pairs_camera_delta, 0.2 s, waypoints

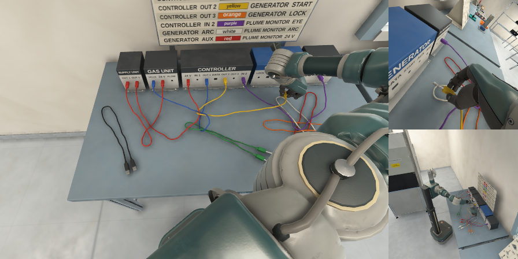R 378 -148 742, 5 38 92, 100 -6 -2, 9, tips 15 34 124, 23 58 126, 6 58 125, -10 43 56, -22 42 51. Base. Head -37 60. Camera 1440, 0 -49 -87

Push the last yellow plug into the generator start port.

position x=+0 y=+0 z=+0 rotation rx=+0.4 ry=+0.0 rz=+0.0 grip=-9 thumb thumb_x=+2 thumb_y=+18 thumb_z=-6 index index_x=-1 index_y=-9 index_z=-4 middle middle_x=+0 middle_y=-7 middle_z=-3 ring ring_x=+0 ring_y=+0 ring_z=+0 little little_x=+0 little_y=+0 little_z=+0 | base forward=+0 left=+0 turn_left=+0.0 | head pan=+0.1 tilt=+0.0
